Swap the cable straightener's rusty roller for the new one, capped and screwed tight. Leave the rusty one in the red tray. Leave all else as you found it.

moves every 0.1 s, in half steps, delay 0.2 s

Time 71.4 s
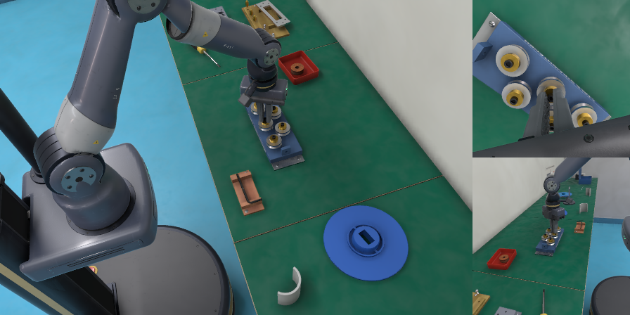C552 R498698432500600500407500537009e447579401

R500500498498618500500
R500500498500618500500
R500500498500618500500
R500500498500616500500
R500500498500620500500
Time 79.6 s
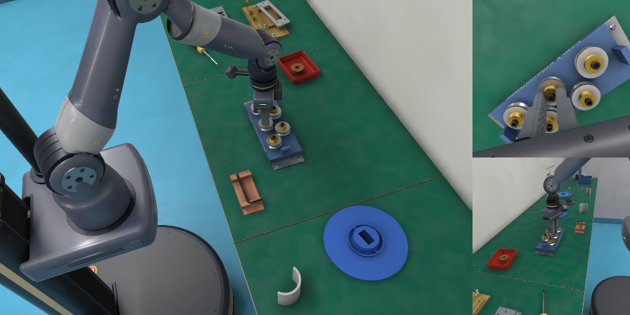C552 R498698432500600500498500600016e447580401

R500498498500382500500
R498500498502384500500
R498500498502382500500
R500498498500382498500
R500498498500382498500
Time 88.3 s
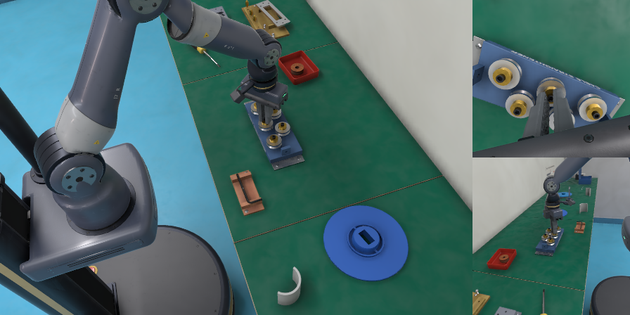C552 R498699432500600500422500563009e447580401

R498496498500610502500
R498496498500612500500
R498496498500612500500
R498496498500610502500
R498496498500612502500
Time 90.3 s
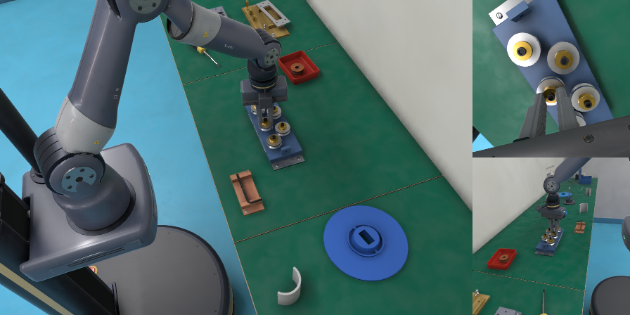C552 R498698432500600500599500515016e447580401

hold
R498500498
hold
hold
R498500498500544500500
R498500498500588500500
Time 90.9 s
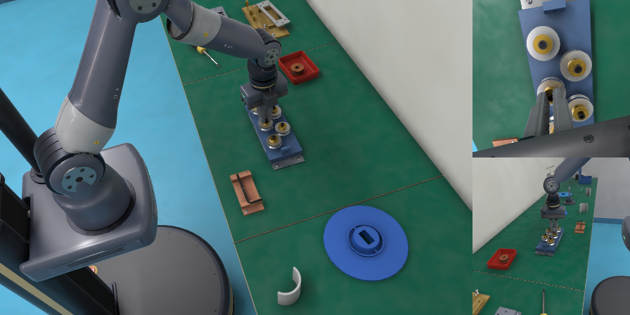C552 R498698432500600500591500542009e447580401

R498500498500604500500
R498500498500596500500
R498500498500560500500
R498500498500522502500
hold
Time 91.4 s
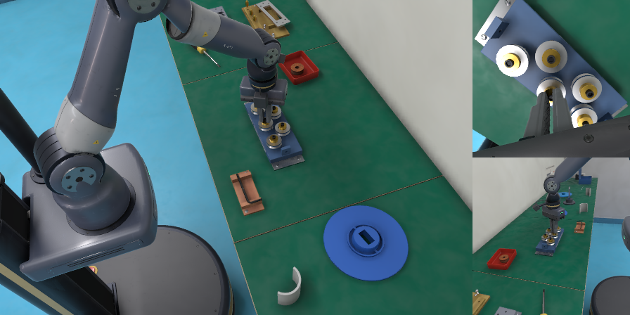C552 R498698432501600500595499470008e447579401

hold
R498500498500500500513
hold
hold
hold
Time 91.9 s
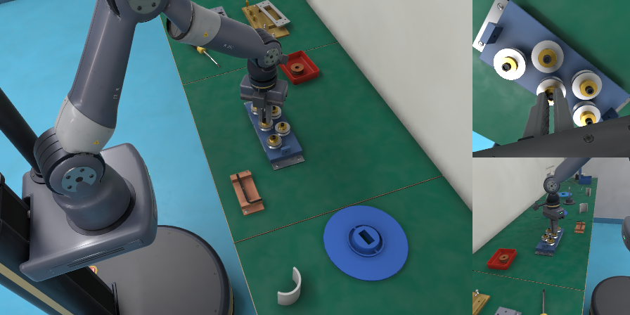C552 R498698432500600500594500466014e447580401

hold
R500492498
R500482498
R498462498
R498446500500500500530
R500430500
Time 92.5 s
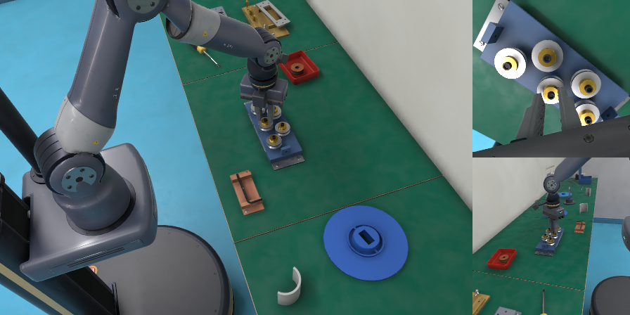C552 R498698432500600500594500466021e447579400

R500428498
R498442498
R498464498
R500480500
hold
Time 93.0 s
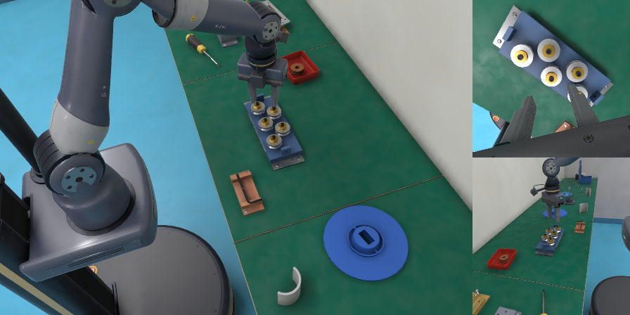C552 R498681432500600500594500466049e439573396

hold
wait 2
R498500498
R498502498
hold
R500500498
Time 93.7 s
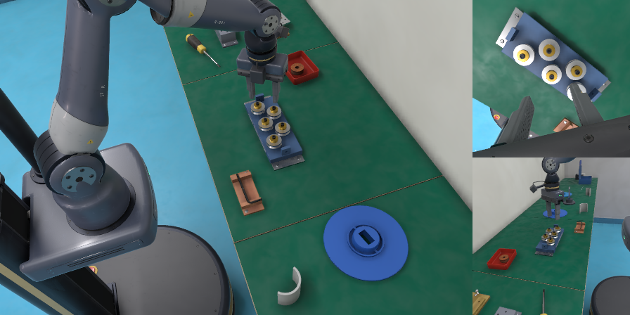C552 R498678432500600500594500466051e438572395

hold
hold
hold
hold
hold
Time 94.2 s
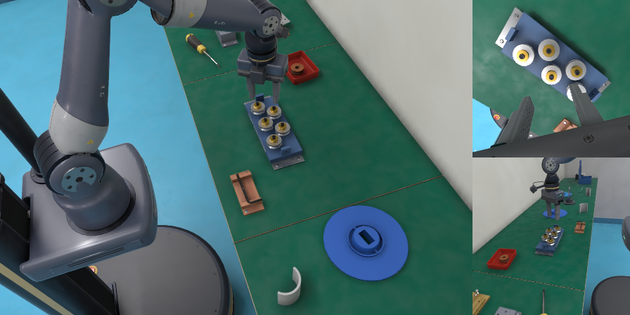C552 R498679432500600500594500466051e439572395

hold
hold
hold
hold
hold
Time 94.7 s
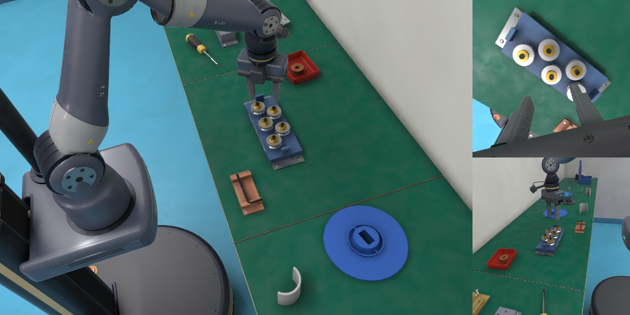C552 R498679432500600500594500466051e439572395

done
